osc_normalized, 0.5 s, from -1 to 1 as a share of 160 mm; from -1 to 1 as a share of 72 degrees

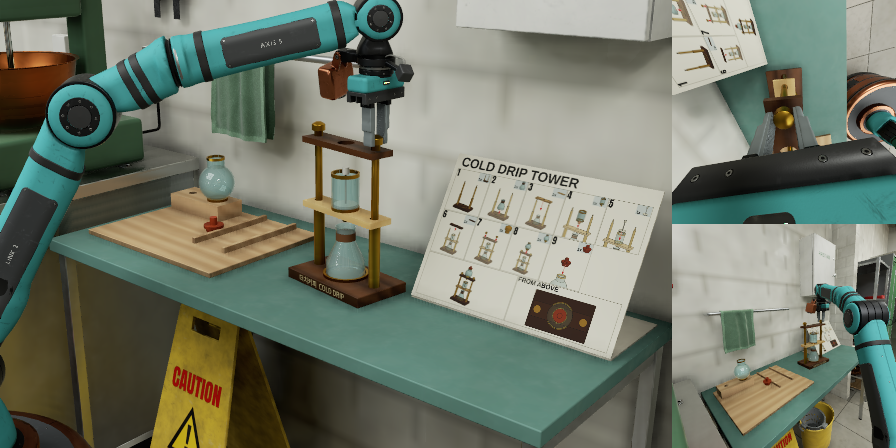R 760 -406 1100, 0 0 -100, -98 -19 0, 26. Camera -262 -1679 1466, 56 77 -31, 81 -59 0

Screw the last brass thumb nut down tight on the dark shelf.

[-0.002, -0.006, -0.001, -0.001, 0.001, -0.810, 1.00]
